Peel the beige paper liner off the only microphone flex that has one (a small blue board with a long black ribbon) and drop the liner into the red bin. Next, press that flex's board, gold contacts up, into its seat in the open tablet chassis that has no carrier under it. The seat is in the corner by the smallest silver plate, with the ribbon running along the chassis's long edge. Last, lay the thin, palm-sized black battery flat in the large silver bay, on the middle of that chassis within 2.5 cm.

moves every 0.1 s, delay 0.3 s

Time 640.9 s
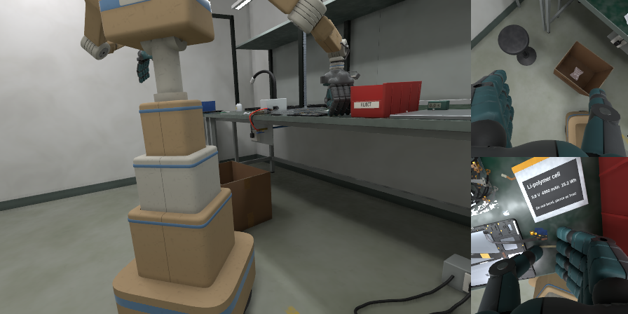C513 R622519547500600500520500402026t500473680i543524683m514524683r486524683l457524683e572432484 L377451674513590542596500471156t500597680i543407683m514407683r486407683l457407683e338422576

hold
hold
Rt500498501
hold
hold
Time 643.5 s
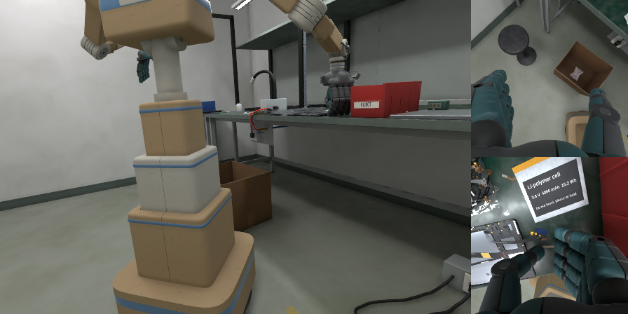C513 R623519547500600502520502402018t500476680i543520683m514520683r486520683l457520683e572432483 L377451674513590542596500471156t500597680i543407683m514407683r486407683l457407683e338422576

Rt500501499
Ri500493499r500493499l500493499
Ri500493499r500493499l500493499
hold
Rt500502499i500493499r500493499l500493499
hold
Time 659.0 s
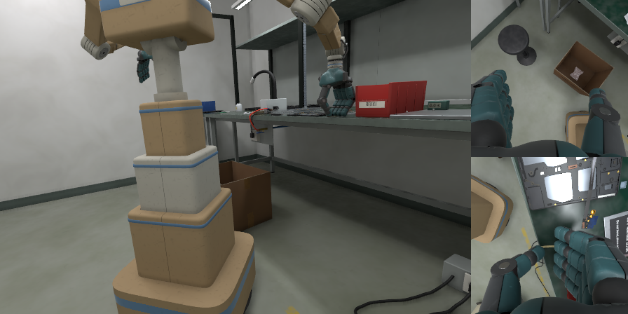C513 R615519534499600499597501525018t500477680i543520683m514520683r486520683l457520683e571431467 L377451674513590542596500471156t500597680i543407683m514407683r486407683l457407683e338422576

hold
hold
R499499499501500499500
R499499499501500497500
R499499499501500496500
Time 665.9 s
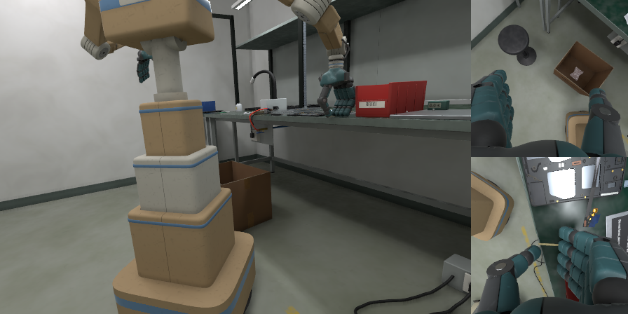C513 R615519532498600499596502528034t500469681i543529684m514529684r486529684l457529684e571430467 L377451674513590542596500471156t500597680i543407683m514407683r486407683l457407683e338422576

hold
R499499500
R499500500
hold
R499500499
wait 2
R497500498i500499500
R495500496
R493500495m500499500
R492500496
R492500497
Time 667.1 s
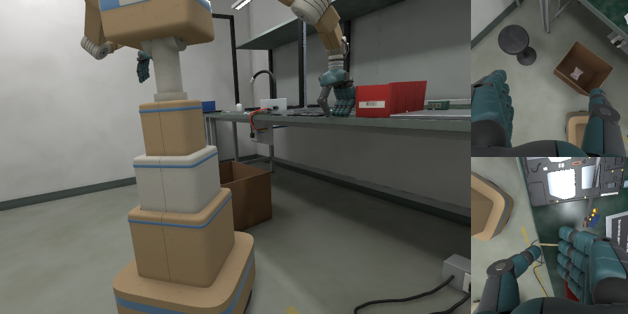C513 R615519532498600499596502528034t500469681i543529684m514529684r486529684l457529684e571430467 L377451674513590542596500471156t500597680i543407683m514407683r486407683l457407683e338422576

R492500497r500499500
R492500497
R493499497
R495499498
hold
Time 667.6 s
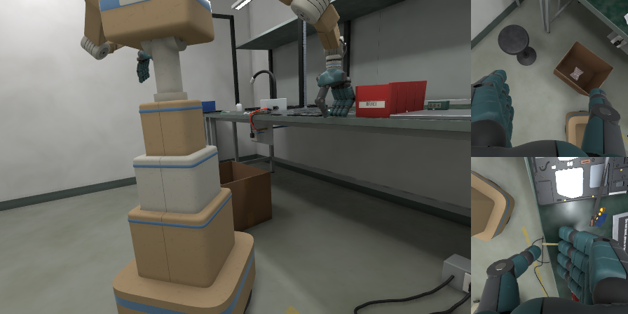C513 R612519531499600499596501528034t500469681i543528684m514528684r486528684l457528684e570430463 L377451674513590542596500471156t500597680i543407683m514407683r486407683l457407683e338422576

hold
hold
R498496499r500501500
R498493499500499500500r500501500
R496491498501498495500r500501500
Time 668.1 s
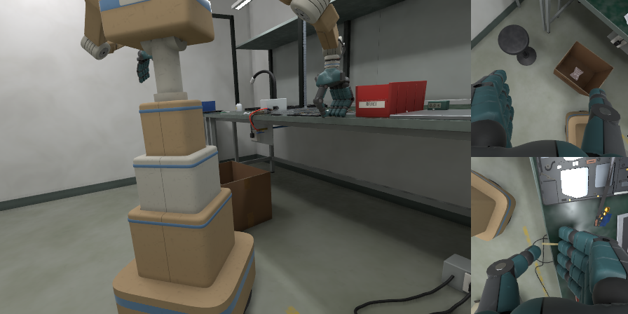C513 R610519530498600499596502528034t500469681i543528683m514528683r486528683l457528683e570430462 L377451674513590542596500471156t500597680i543407683m514407683r486407683l457407683e338422576

R493491497503498490500r500501500
R490493496505497487500i500501500r500501500
R489496496505496485500i500501500r500501500
R489499497505497484500i500501500r500501500
R490502498506497484500i500501500r500501500
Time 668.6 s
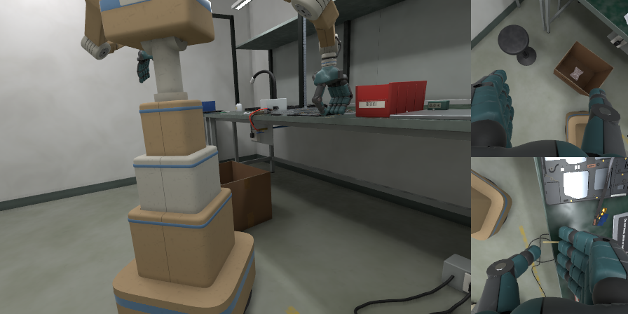C513 R609517530506600501595494530034t500469681i543528683m514528683r486528683l457528683e569429457 L377451674513590542596500471156t500597680i543407683m514407683r486407683l457407683e338422576

R491503497506497484500i500500501r500500501
R492503496506497484500i500499500r500499500
R492503497506497484500i500499500r500499500
R492504497506497484500i500500499r500500499
R494505497506497483500i500500499r500500499
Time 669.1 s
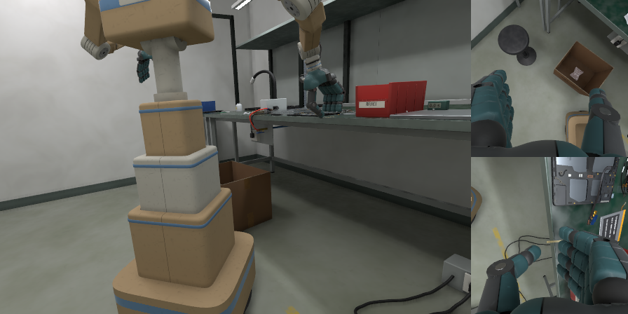C513 R604517528534593513587463534034t500469681i543528684m514528684r486528684l457528684e558433443 L377451674513590542596500471156t500597680i543407683m514407683r486407683l457407683e338422576

R496505498507497483500i500501500r500501500
R498506498507498484500i500501500r500501500
R499506498507498484500
R499506498507497484500
R499507498507497484500
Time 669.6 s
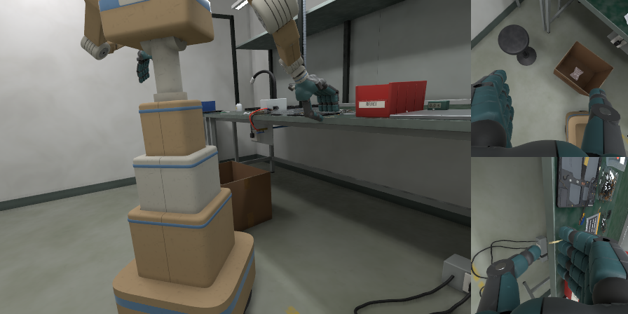C513 R601519528559576527569435532034t500469681i543528683m514528683r486528683l457528683e536443435 L377451674513590542596500471156t500597680i543407683m514407683r486407683l457407683e338422576

R499507498507497484500
R499507498506497485500
R499505499504498491500
hold
hold
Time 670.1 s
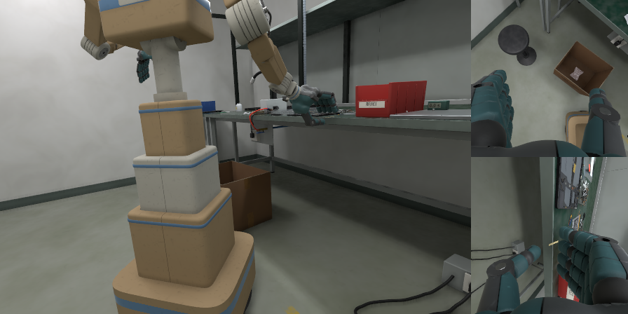C513 R601523527576551540545414524034t500469681i543528683m514528683r486528683l457528683e518449436 L377451674513590542596500471156t500597680i543407683m514407683r486407683l457407683e338422576

hold
hold
hold
R501500499
hold
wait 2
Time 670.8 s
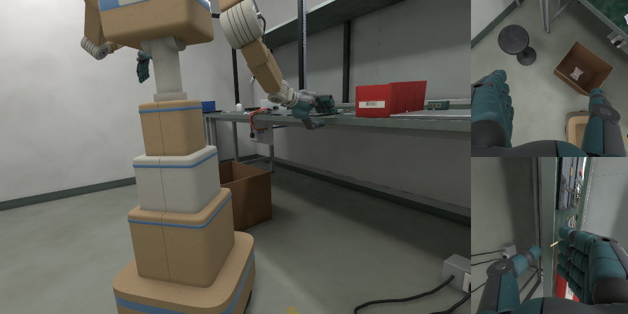C513 R601524527579543543538410521034t500469681i543528683m514528683r486528683l457528683e515451437 L377451674513590542596500471156t500597680i543407683m514407683r486407683l457407683e338422576

R503499500t500505500i500496500m500496500r500496500l500496500
R507499502t500506500i500495500m500495500r500495500l500495500
R508500503
R507500502t500506500i500495500m500495500r500495500l500495500
R506499502i500495500m500495500r500495500l500495500
R505498502t500503499i500499500m500499500r500499500l500499500
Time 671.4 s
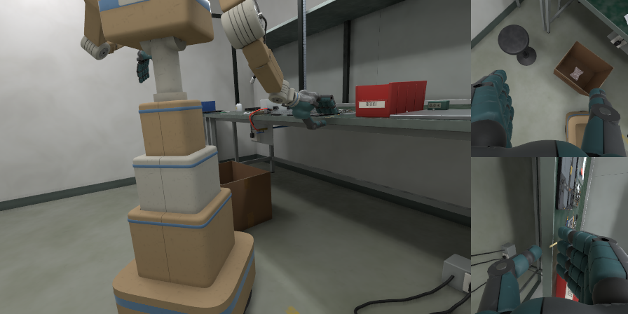C513 R602524528579543543538410521028t500471681i543525683m514525683r486525683l457525683e517451438 L377451674513590542596500471156t500597680i543407683m514407683r486407683l457407683e338422576

R503499500t500502500i500499500m500499500r500499500l500499500
R501499499t500503499
Rt500505499i500498500m500498500r500498500l500498500
R500499499t500501500i500499500m500499500r500499500l500499500
Rt500499500i500499500m500499500r500499500l500499500
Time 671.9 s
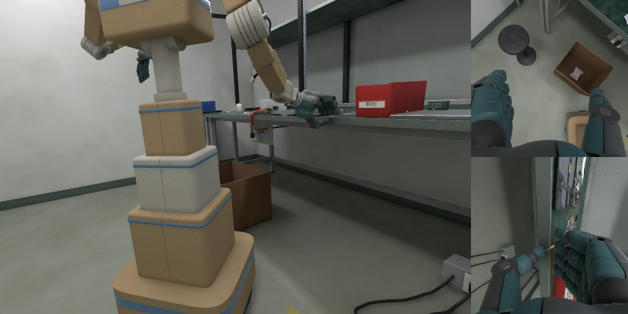C513 R605524530579543543538410521019t500477680i543521683m514521683r486521683l457521683e520451439 L377451674513590542596500471156t500597680i543407683m514407683r486407683l457407683e338422576

hold
Rt500504500i500498500m500498500r500498500l500498500
Rt500506498i500495498m500495498r500495498l500495498
Ri500495498m500495498r500495498l500495498
Rt500506498i500495498m500495498r500495498l500495498
Rt500505499i500495498m500495498r500495498l500495498
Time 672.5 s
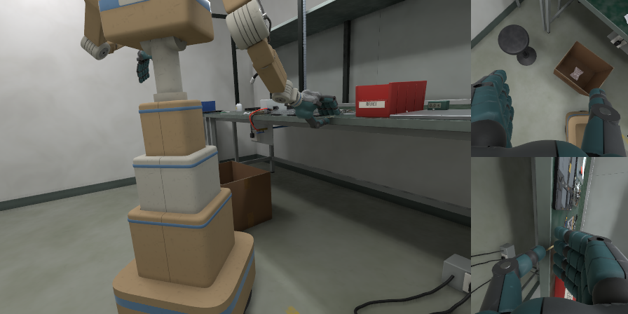C513 R605524530579543543538410521013t500479680i543519683m514519683r486519683l457519683e520451439 L377451674513590542596500471156t500597680i543407683m514407683r486407683l457407683e338422576

Rt500505499i500495498m500495498r500495498l500495498
Rt500505499i500495498m500495498r500495498l500495498
Rt500505499i500495498m500495498r500495498l500495498
Rt500505499i500495498m500495498r500495498l500495498
Rt500505499i500495498m500495498r500495498l500495498
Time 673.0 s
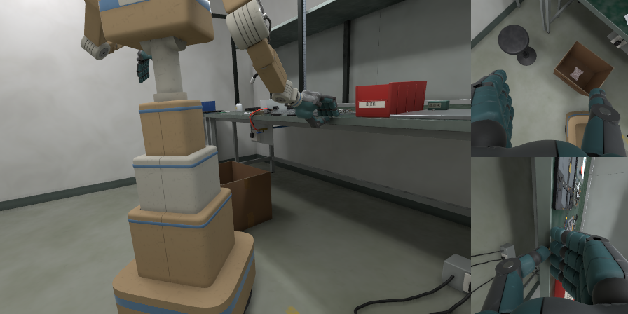C513 R605524530579543543538410521000t500486678i543511680m514511680r486511680l457511680e520451439 L377451674513590542596500471156t500597680i543407683m514407683r486407683l457407683e338422576

Rt500505499i500495497m500495497r500495497l500495497
Ri500495498m500495498r500495498l500495498
Rt500506498i500495497m500495497r500495497l500495497
hold
Ri500495497m500495497r500495497l500495497
